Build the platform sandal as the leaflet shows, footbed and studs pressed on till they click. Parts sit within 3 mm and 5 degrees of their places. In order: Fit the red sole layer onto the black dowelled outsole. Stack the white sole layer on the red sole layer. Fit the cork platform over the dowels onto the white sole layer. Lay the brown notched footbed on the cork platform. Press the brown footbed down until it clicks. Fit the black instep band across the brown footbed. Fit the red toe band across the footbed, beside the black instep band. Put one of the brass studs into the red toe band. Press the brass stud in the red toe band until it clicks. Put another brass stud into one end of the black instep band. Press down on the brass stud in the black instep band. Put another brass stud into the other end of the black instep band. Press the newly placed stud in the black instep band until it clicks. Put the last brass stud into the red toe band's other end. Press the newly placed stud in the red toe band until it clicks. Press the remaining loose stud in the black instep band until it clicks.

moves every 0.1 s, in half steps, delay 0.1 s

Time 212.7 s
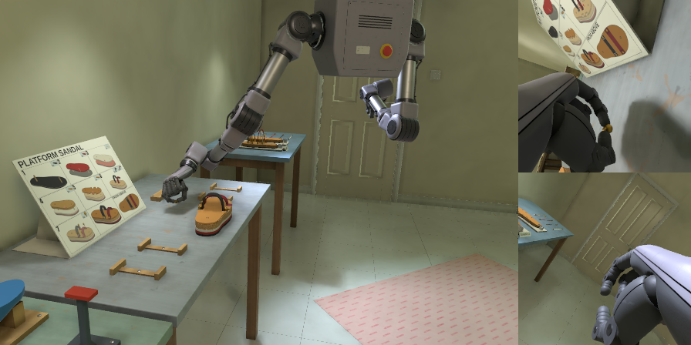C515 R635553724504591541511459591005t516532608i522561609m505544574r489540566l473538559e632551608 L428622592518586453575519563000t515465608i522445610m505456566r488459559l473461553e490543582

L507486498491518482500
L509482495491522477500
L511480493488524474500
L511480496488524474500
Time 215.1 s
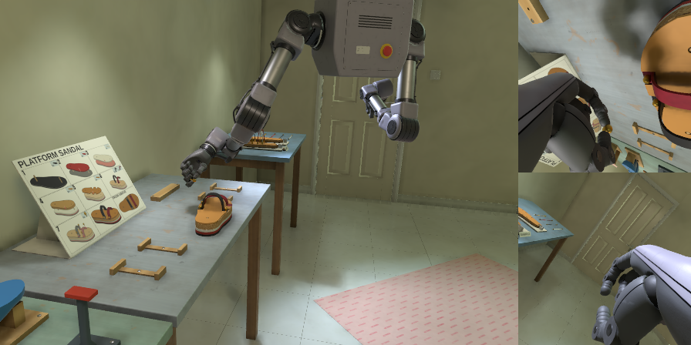C515 R635553724504591541511459591005t516532608i522561609m505544574r489540566l473538559e632551608 L444598583495518402571432484000t515465608i522445610m505457567r488459559l473461554e495537562

L518488494482524475500
L521488494482524475500
L521488494482524475500
L519490492482524475500
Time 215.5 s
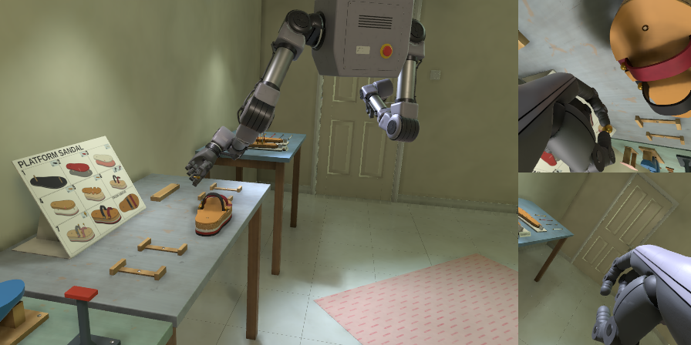C515 R635553724504591541511459591005t516532608i522561609m505544574r489540566l473538559e632551608 L447594582480508402554418482000t515465608i522445610m505457567r488459559l473461554e499537559

L519492495483524476500
L522492495483524476500
L521492494481524476500
L521494494481522476500
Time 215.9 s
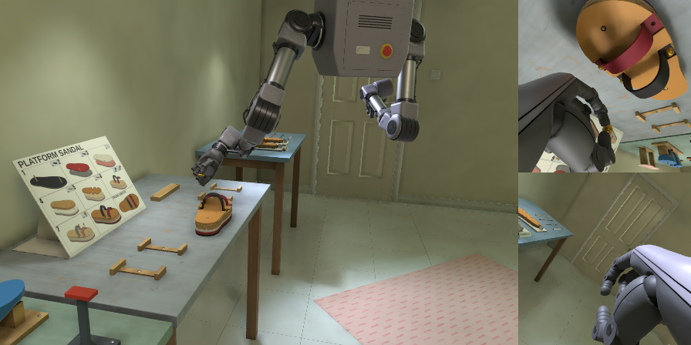C515 R635553724504591541511459591005t516532608i522561609m505544574r489540566l473538559e632551608 L451592580463501407536408485000t515465608i522445610m505457567r488459559l473461554e503537556

L521494497481524476500
L522496495481524476500
L522498495481524476500
L521500497482524478500
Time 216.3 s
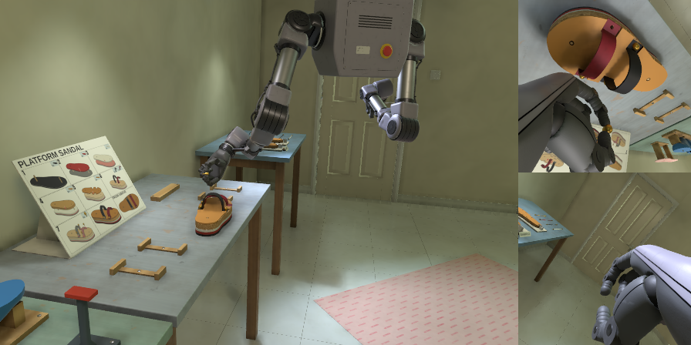C515 R635553724504591541511459591005t516532608i522561609m505544574r489540566l473538559e632551608 L454591580449496414519402493000t515465608i522445610m505457567r488459559l473461554e510538554

L521500497481524476500
L522502495479524478500
L521504497479524478500
L521504497481524476500
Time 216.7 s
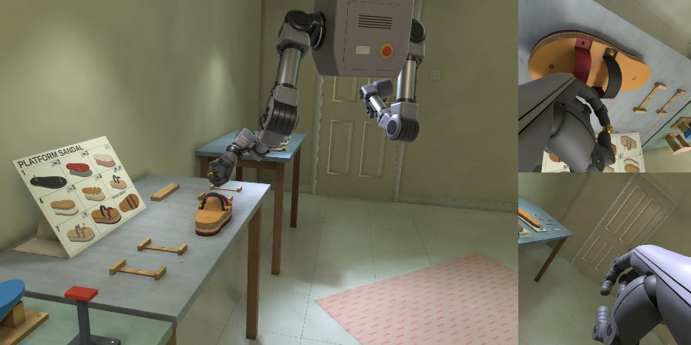C515 R635553724504591541511459591005t516532608i522561609m505544574r489540566l473538559e632551608 L459591579432494427501400507000t515465608i522445610m505457567r488459559l473461554e517538553

L521504497481524476500
L521506497479524478500
L520508498479524478500
L518510500479524478500
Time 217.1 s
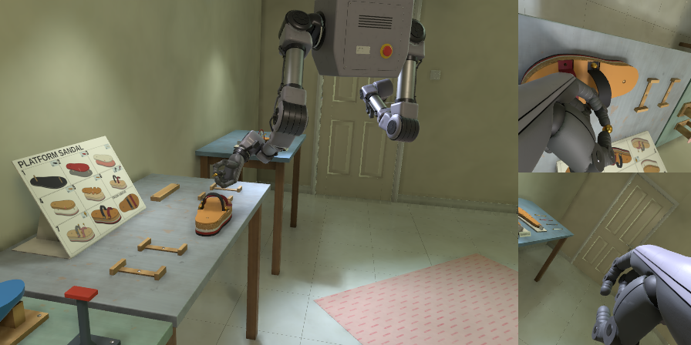C515 R635553724504591541511459591005t516532608i522561609m505544574r489540566l473538559e632551608 L463593579419497441487404523000t515465608i522445610m505457567r488459559l473461554e524538551

L518510500479524478500
L518512500479524478500
L517512498479524478500
L516514500478524479500
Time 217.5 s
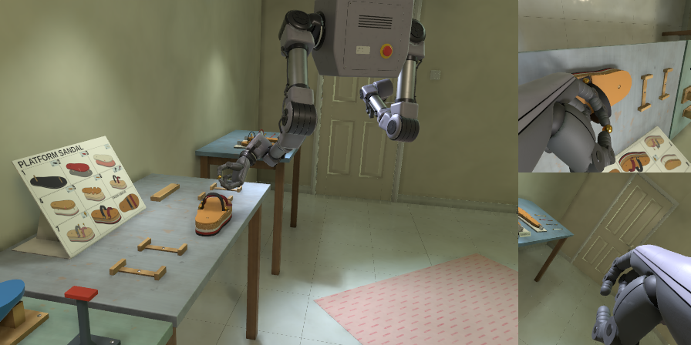C515 R635553724504591541511459591005t516532608i522561609m505544574r489540566l473538559e632551608 L466595580410503456477412540000t515465608i522445610m505457567r488459559l473461554e531538551

L516514500478524479500
L516516500479524478500t502498500i500503498m500500501r500500501
L514516501479524478500
L514516501478524479500
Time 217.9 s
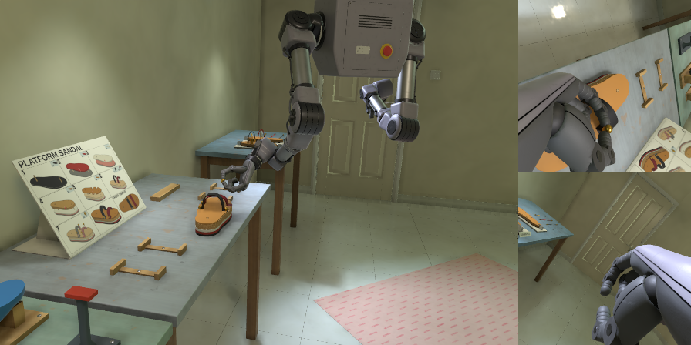C515 R635553724504591541511459591005t516532608i522561609m505544574r489540566l473538559e632551608 L469599580405512471473424558000t515465608i522445610m505457567r488459560l473461554e536537551

L513516503478524479500
L513518500478524479500
L512518502477524478500
L510518500477524478500
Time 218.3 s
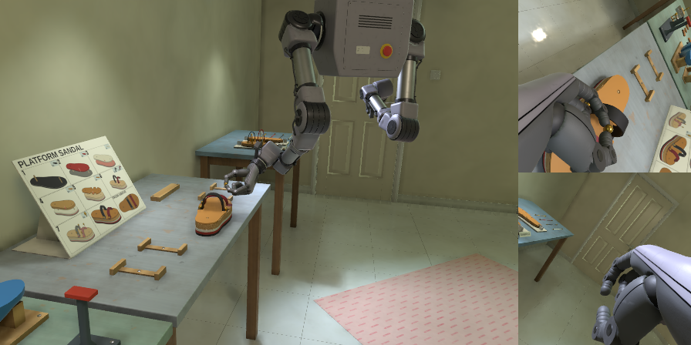C515 R635553724504591541511459591005t516532608i522561609m505544574r489540566l473538559e632551608 L472603581404523485474439575000t516465609i522445609m505457568r489459560l473461554e541537551

L507518504478524479500
L509520502477524481500
L510520503477522481500t500496499
L507522504477524481500
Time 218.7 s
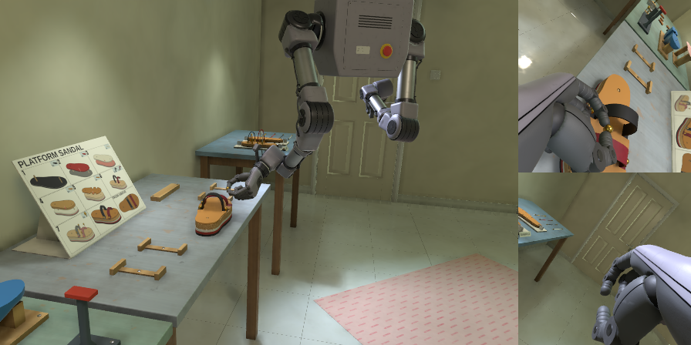C515 R635553724504591541511459591005t516532608i522561609m505544574r489540566l473538559e632551608 L474607582407535497480456588000t516465609i522445609m505456568r489459560l473461554e543537551

L506524502478522479500
L506526502478520482500t501497498m500500499r500499499
L506532502485516487500
L503536503492508494500
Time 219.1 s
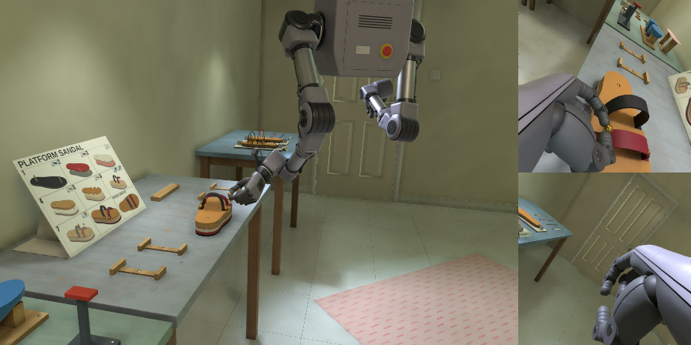C515 R635553724504591541511459591005t516532608i522561609m505544574r489540566l473538559e632551608 L476613583412548504490473596000t515465608i522445610m505456567r488459560l473461554e545537552

L500526500
L500510500500500497500t501496499m500499499r500500499l500500499
hold
L501498498500500500500
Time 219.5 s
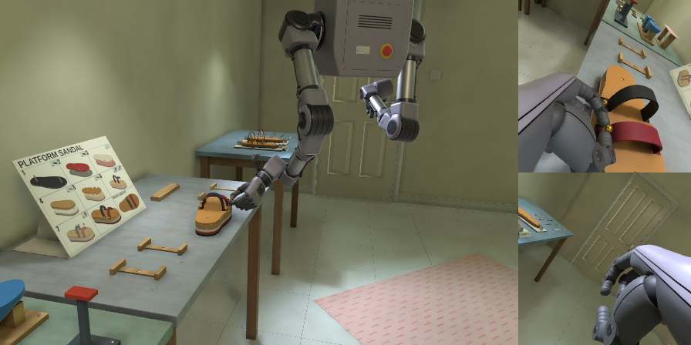C515 R635553724504591541511459591005t516532608i522561609m505544574r489540566l473538559e632551608 L476617583414550505491476597000t516464608i522445610m505456566r488458559l473461554e544539554

hold
L500500500
hold
L499502502500500503500i500504498
L500506503501502506500t501496498m500500499
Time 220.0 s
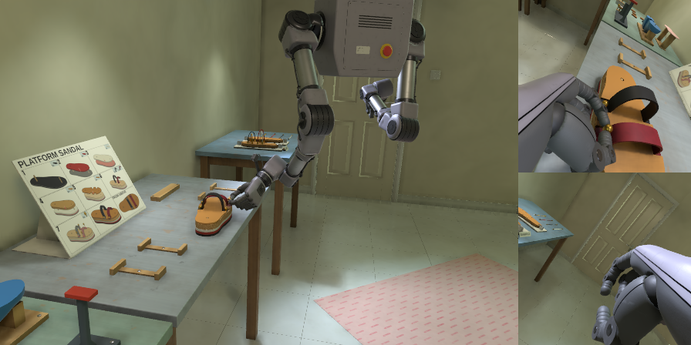C515 R635553724504591541511459591005t516532608i522561609m505544574r489540566l473538559e632551608 L476617583413550505491476597000t516464608i522445610m505456566r488458559l473461553e544539554

L500508503499502504500r500500499
L500506500
L500506500l500500499
L500508500m500500499
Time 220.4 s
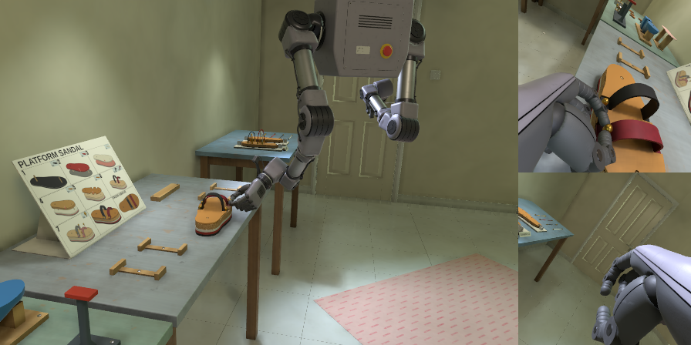C515 R635553724504591541511459591005t516532608i522561609m505544574r489540566l473538559e632551608 L476619584412547505493476597000t516464608i522445610m505456565r488458558l473461553e544540555

Ll500499499
L500502500
hold
hold
L500502500t501490495i499510495m500500501r500500501l500501501
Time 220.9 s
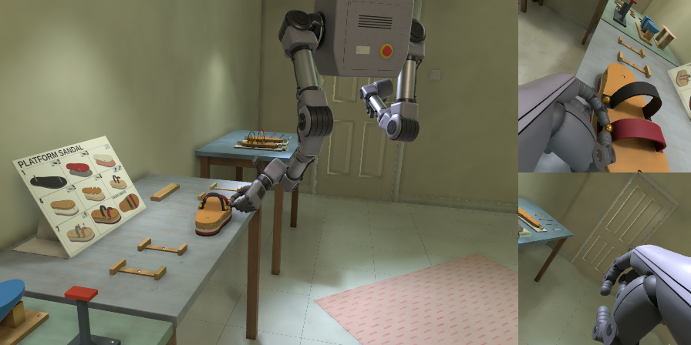C515 R635553724504591541511459591005t516532608i522561609m505544574r489540566l473538559e632551608 L476620584412547505493476597000t516464608i522445610m505456564r488458558l472460552e544540556

L500504500t501489494i499511494
Lt501496498i500504498r500500501l500500501
Lt501501500i500499500m500500499r500500499l500499499
Lm500500499r500500499
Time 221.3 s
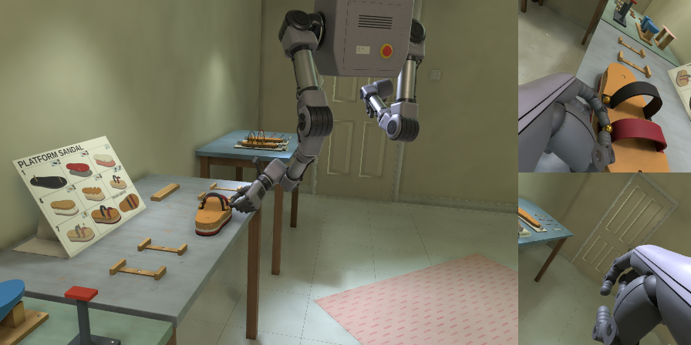C515 R635553724504591541511459591005t516532608i522561609m505544574r489540566l473538559e632551608 L476620583412547505493476597000t515464608i522445610m505456565r488458559l472461553e544540556

Lt500501500i500498500
Lt500501500i500498500
Lt500502500i500496500
Lt500503500
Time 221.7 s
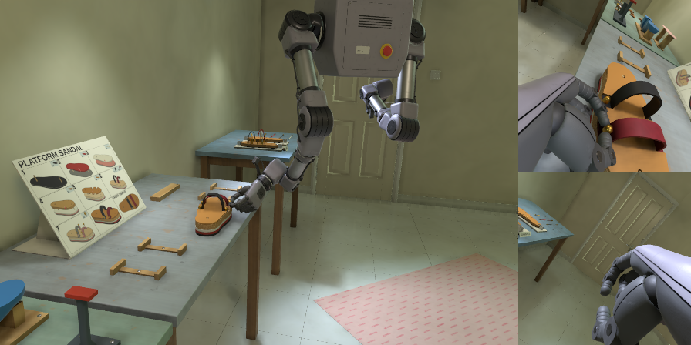C515 R635553724504591541511459591005t516532608i522561609m505544574r489540566l473538559e632551608 L476620584412547505493476597001t515466608i522444609m505456564r488458558l472460552e544540556

Li500496501
Lt501500500i500496501
L498500499501500498500t500499500
L498496499499500486500
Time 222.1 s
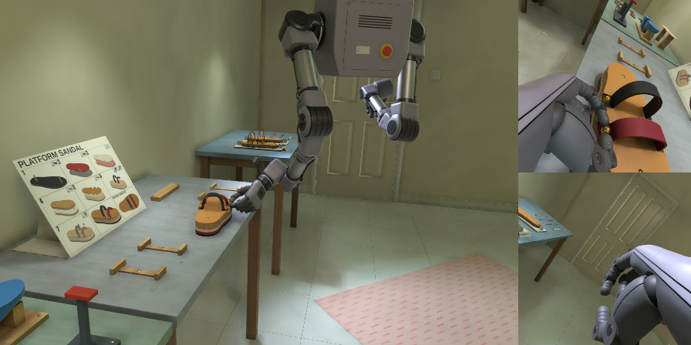C515 R635553724504591541511459591005t516532608i522561609m505544574r489540566l473538559e632551608 L476620584412548505493476597005t516468608i522441609m505456564r488458558l472460552e544540556

L496490499498500475500t500499500i500498501
L496488499497500466500m500500502r500501502l500501502
L497490500497500466500t500498500i500501500m500501510r500502508l501503508
L496492502497500466500t500495500i500505500
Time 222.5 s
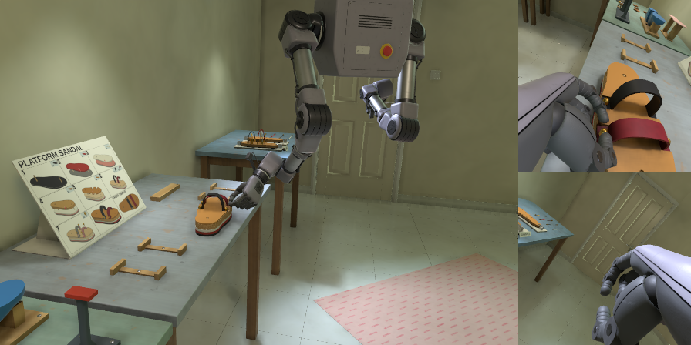C515 R635553724504591541511459591005t516532608i522561609m505544574r489540566l473538559e632551608 L476619583423563504488480597005t516467608i522439610m505456566r488459559l472461553e542538553

L496494502497500466500l500501505
L494494501497500466500i500505500r500500502
L497496500497500469500t500497500i500506500
L497500500498500480500
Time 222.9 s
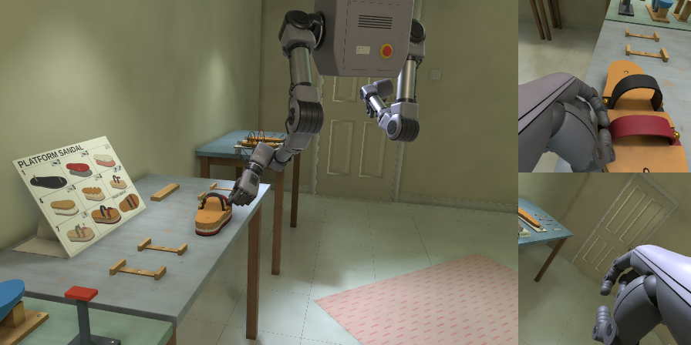C515 R635553724504591541511459591005t516532608i522561609m505544574r489540566l473538559e632551608 L476618584440580503484485598000t516462608i522444610m505457574r489460566l473463559e536537549

L499504502t500497500i500505499
L500506500t500499499i500503498
L503510500t501497498i500503497m500500499r500500499l500500499
L503516500t501496498i500504498m500500498r500499498
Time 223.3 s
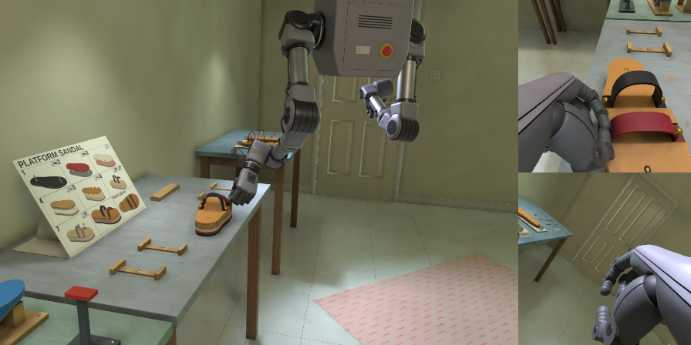C515 R635553724504591541511459591005t516532608i522561609m505544574r489540566l473538559e632551608 L476619584445584502484487598000t515461608i521449609m505457574r489460566l473462559e532536549

L504524501l500500498
L507530501m500500498
L510536500r500500499
L512536502
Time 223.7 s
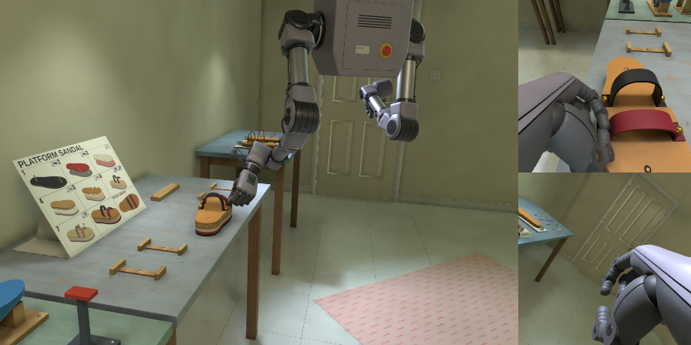C515 R634553724504591541511459591005t516532608i522561609m505544574r489540566l473538559e632551608 L475620584444583502484487598000t515463606i521450607m505456572r489459564l473462557e533537550

L510532503
L509520502
L506506499
L504494501t501497501i500499502m500500501r500500501
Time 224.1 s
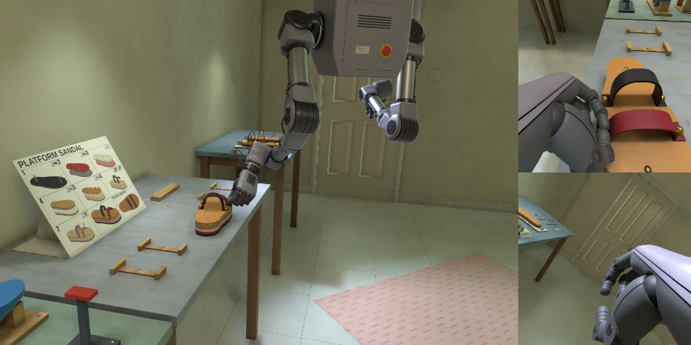C515 R634553724504591540511459591005t516532608i522561609m505544574r489540566l473538559e632551608 L475620584445583502484487598000t515463606i521450606m505456571r489459563l473462557e533537550

L501482498t500502501i500493502m500500502r500500502l500500501
L504464498499498502500t500506501i501489501m500500503l500500502
L506450499499494502500t500499501i500502501r500500502
L504456501499482502500t500495500i500504500
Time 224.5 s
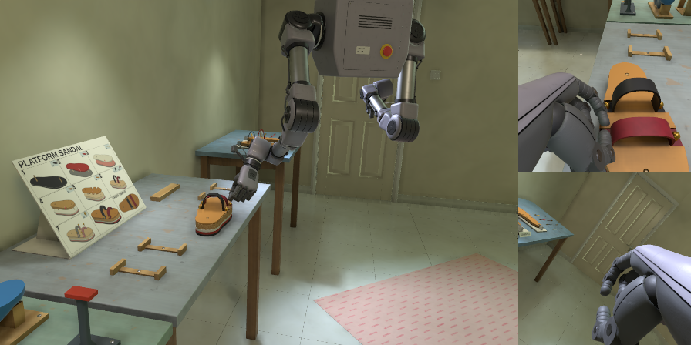C515 R635553724504591541511459591005t516532608i522561609m505544574r489540566l473538559e632551609 L477614584445584501483487598000t515465608i522442609m505457574r489459565l473463559e532535547

L500468500500470500500t500494500
L492480501500464500500t500495500i500503500
L490486500497462500500t501498498i500504498m500500499r500500499
L487488500497460500500t502488492i499513491m500500497r500500498l500500498
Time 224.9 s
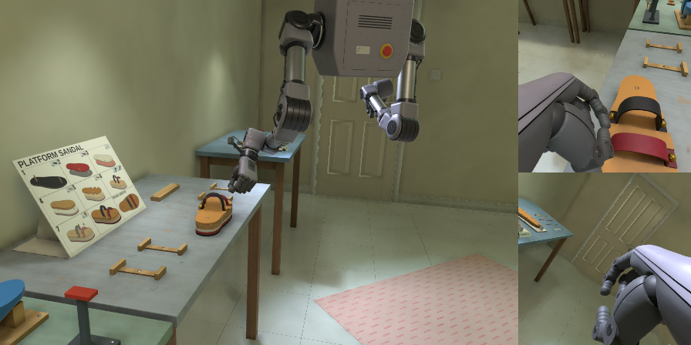C515 R635553724504591541511459591005t516532608i522561609m505544574r489540566l473538559e632551608 L476608583446584489462487592000t515459609i521448610m505457574r489460566l473462559e526535547

L487490500500460500500t501491494i499510493r500500497
L486492499500460500500t501496499i500505498m500500497r500500497l500500497
L487494497498460499500t501499500i500503499m500500497r500500497
L486494499498460499500m500500497r500500497l500500498
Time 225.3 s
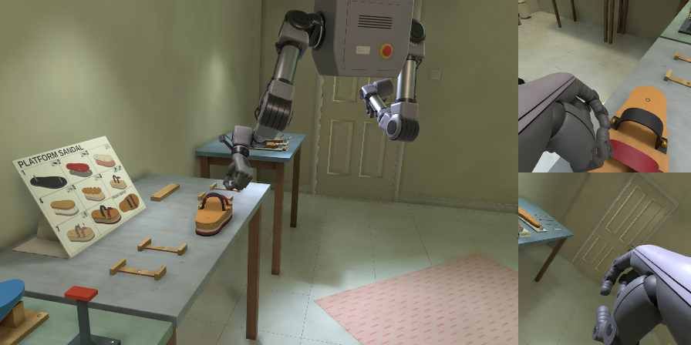C515 R635553724504591541511459591005t516532608i522561609m505544574r489540566l473538559e632551608 L474606582451583474438488577000t515459608i521449609m505456571r489459563l473462557e512534548

L484494497498460499500i500502499m500500497r500500497l500499498
L483496496500460500500t500498499r500499498
L483496496500460500500
L484496497501460498500
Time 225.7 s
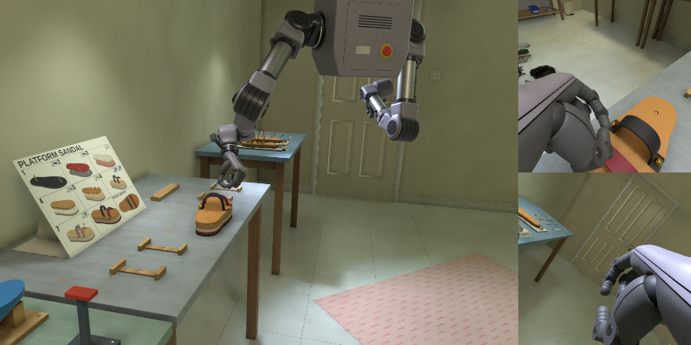C515 R635553724504591541511459591005t516532608i522561609m505544574r489540566l473538559e632551608 L471604581460583460418488556000t515459608i521449610m505456568r488459560l473462554e494527550

L484498497501460498500r500500501
L484498494501460498500m500500501
L482500493498460499500
L481500495498460499500t501499499
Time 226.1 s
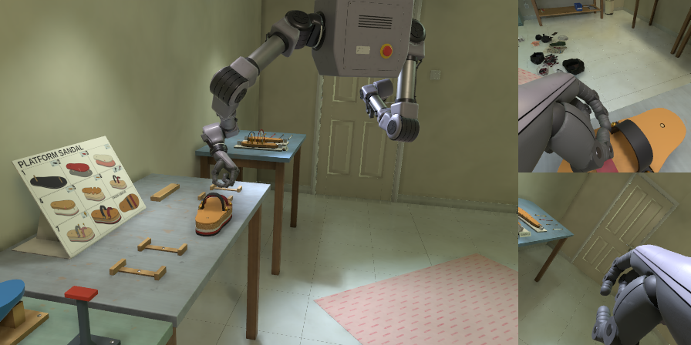C515 R635553724504591541511459591005t516532608i522561609m505544574r489540566l473538559e632551608 L468603580473583451406488531000t515459608i521449610m505456568r488459560l473462554e477515553

L483500496501460498500
L481500495501462498500
L482500493500462500500i500501499
L484502494500460500500
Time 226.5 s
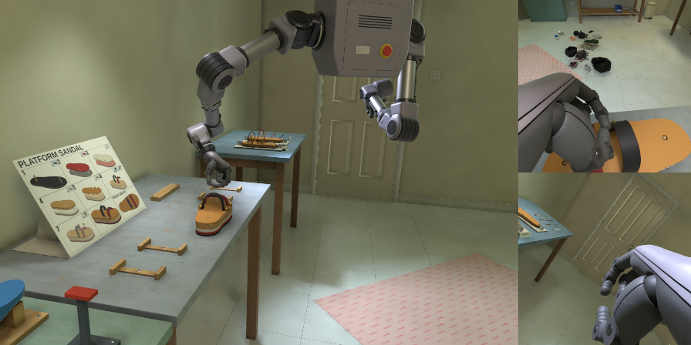C515 R635553724504591541511459591005t516532608i522561609m505544574r489540566l473538559e632551608 L465603579489582445401488503000t515460608i521450610m505456568r488459560l473462554e467506557

L483502496500460500500
L481502495500462500500
L482502493500462500500
L484504492500460500500t500498499i500502499
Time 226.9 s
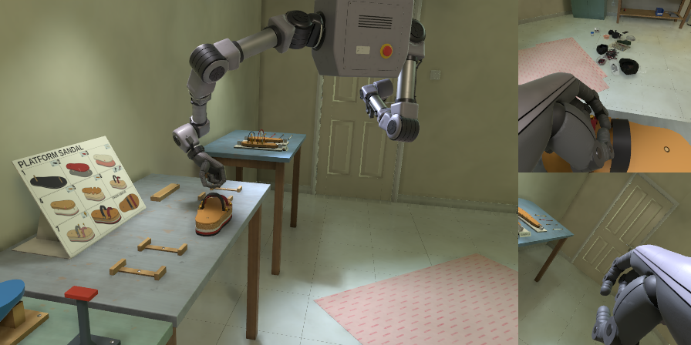C515 R635553724504591541511459591005t516532608i522561609m505544574r489540566l473538559e632551608 L462604577505582443404488474000t515460608i521449609m505456568r488459560l473462554e461499560

L482504493500460500500
L482504493500460500500
L484504492500462500500
L484506492500462500500
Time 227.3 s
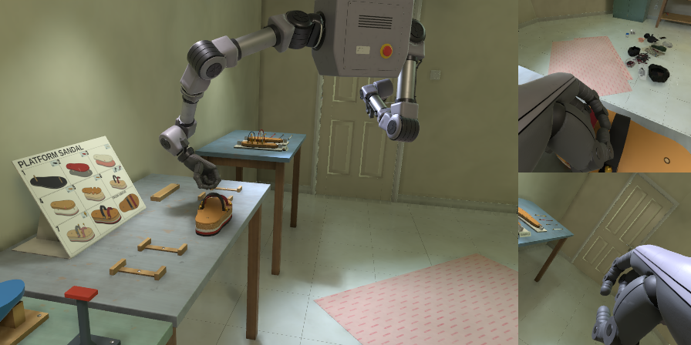C515 R635553724504591541511459591005t516532608i522561609m505544574r489540566l473538559e632551608 L459605576521582447416488448000t515460608i521450609m505456568r488459560l473462554e459497562

L485508493500462500500
L485508493499462502500
L486508491499460502500
L486508491500462500500
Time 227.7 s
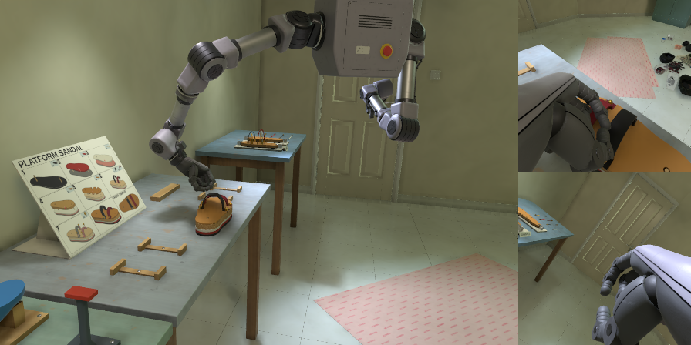C515 R635553724504591541511459591005t516532608i522561609m505544574r489540566l473538559e632551608 L456606575535582454434487426000t515460608i521450609m505456568r488459560l473462554e460498561

L488510493500460500500
L488512493498462499500
L488512493498462499500
L491512495500462500500
